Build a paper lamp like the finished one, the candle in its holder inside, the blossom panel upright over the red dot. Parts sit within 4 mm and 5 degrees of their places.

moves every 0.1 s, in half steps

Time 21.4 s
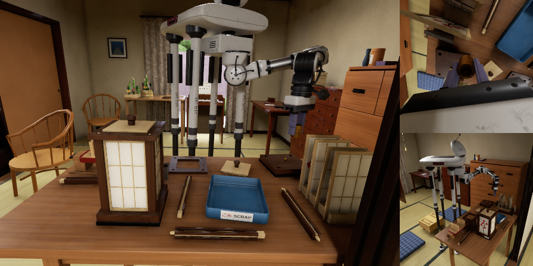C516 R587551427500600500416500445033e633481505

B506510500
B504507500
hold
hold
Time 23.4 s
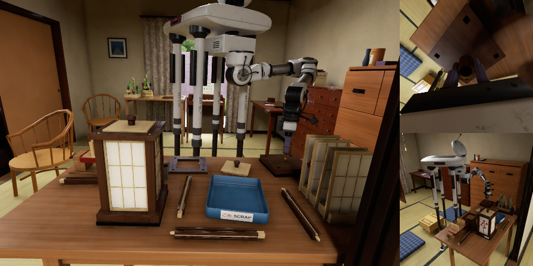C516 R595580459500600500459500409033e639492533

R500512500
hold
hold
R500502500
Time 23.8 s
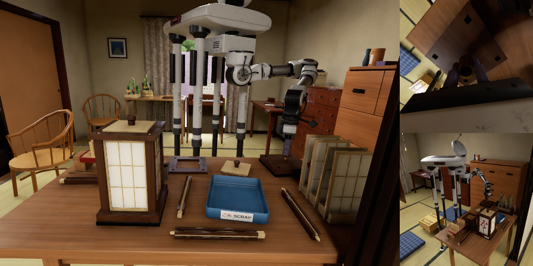C516 R595582459500600500461500408033e639493533

R500506500
R500510498
R500510500
R500510500
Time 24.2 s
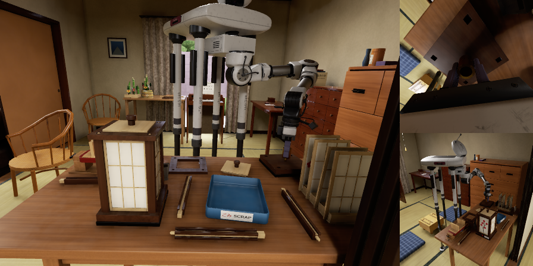C516 R596584459500600500461500408033e639494532

R500510500
R500510500
R500512500
R500512500
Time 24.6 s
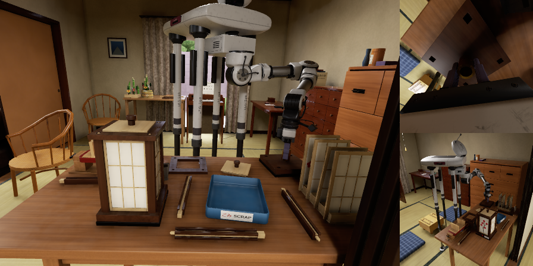C516 R595586459500600500460500408033e639496532

R500512500
R500512500
R500510500
R500506500500498500500
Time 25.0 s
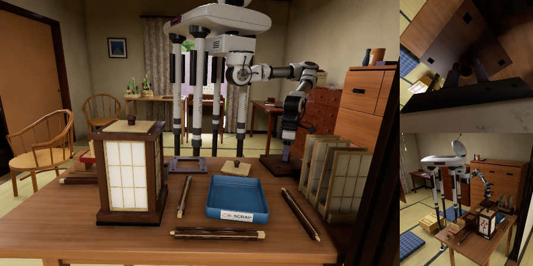C516 R595588459500600500460500408033e639497532

hold
hold
R500506500500500500521
hold
hold
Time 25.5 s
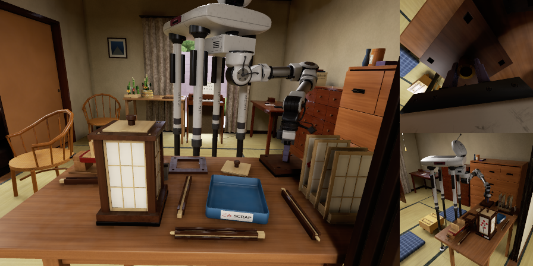C516 R595588459500600500461500408043e639497532

hold
hold
R500498500
hold
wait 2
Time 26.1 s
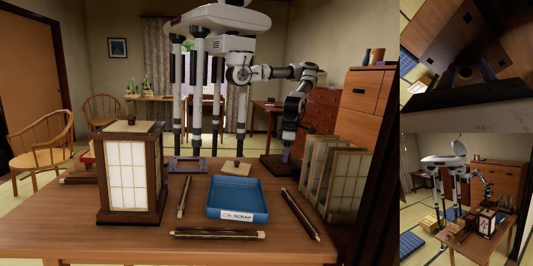C516 R595589459500600500461500408054e639497532

R500474500e497492506
R500446500
R500418500
R500402498500498500500
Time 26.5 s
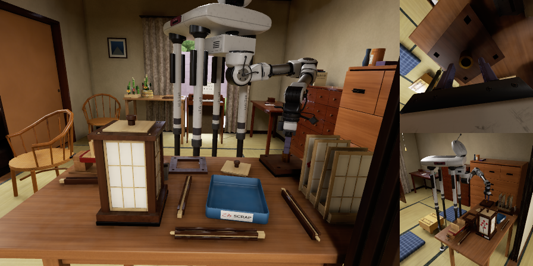C516 R595576459500600500461500408054e639492534

R501392486500494500500
R501390474500490500500
R503396452500488500500
R505406434500488500500
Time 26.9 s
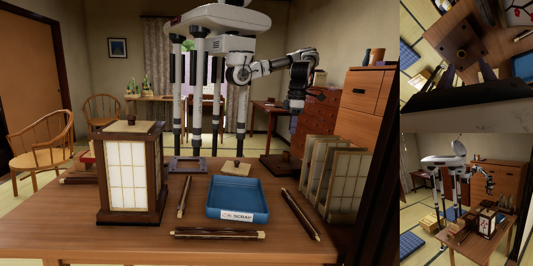C516 R596554452500600500468500405054e636479533

R507420416502488500500
R508430406500488500500
R509440398500488500500
R509448394500488500500
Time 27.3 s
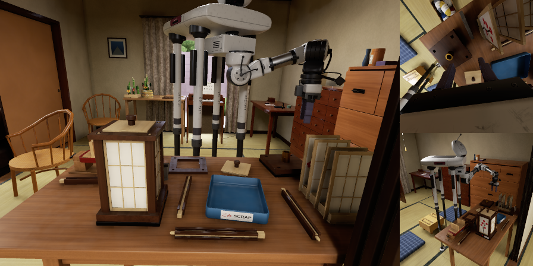C516 R598540432500600501476501403054e635473517

R509456392500488500500
R510464390498488500497e486504406
R510470388498488500500e484514406
R510474386498488500500
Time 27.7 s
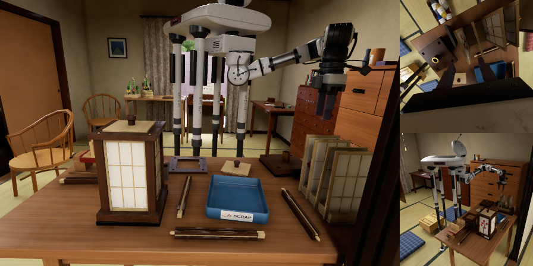C516 R600532409500600500485500401051e632473497

R510478384498488500500
R510484384498488498500
R512492385498488498500
R512498385498488500500
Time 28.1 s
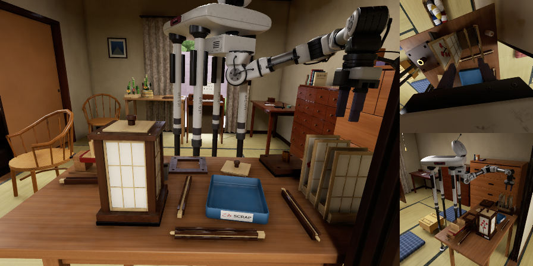C516 R602529385500600500494500400051e624474476

R512510385498488500500
R512526389498488498500
R510554403498492498500
R508580422
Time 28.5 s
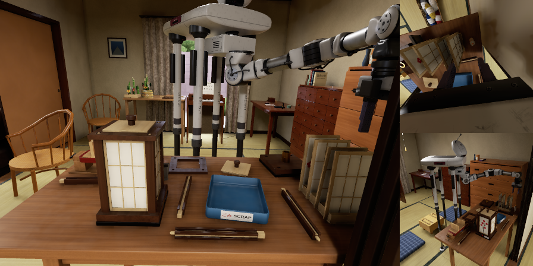C516 R603537364500600500501500400051e610481456

R507600450
R507608475
R505598490
R502578496
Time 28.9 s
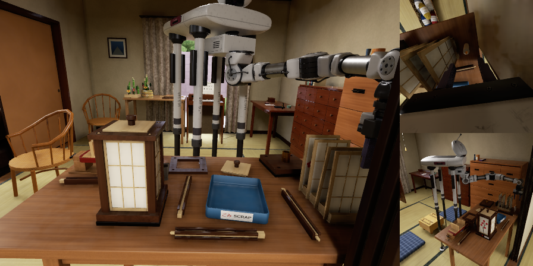C516 R604557359500600500501500400051e606493449

R500544500
R500516502500498500500
hold
R500500500500500500500
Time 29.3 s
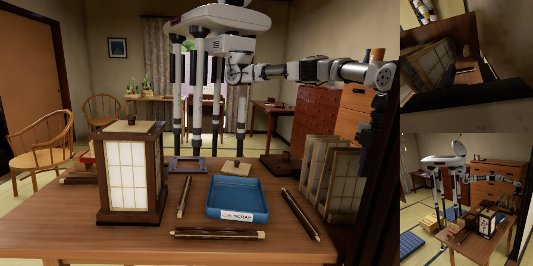C516 R604561359500600500501500400051e606496449

R500504500
R500524500
R498548500
R498560500
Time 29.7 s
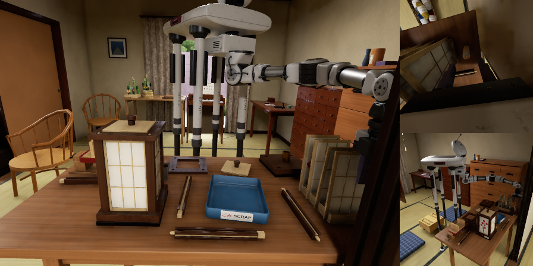C516 R604567359500600500501500400051e606498449

R498562500500502500500
R500562500
R500562500
R500560500
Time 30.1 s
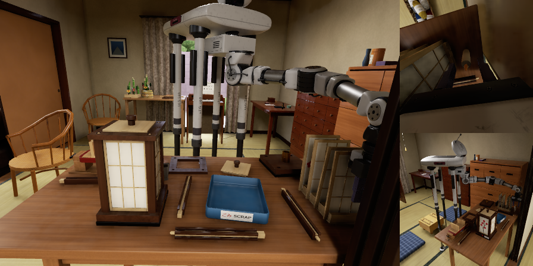C516 R603580359500600500500500400051e605505448

R500558500
R502546500
R500534500
R500516500
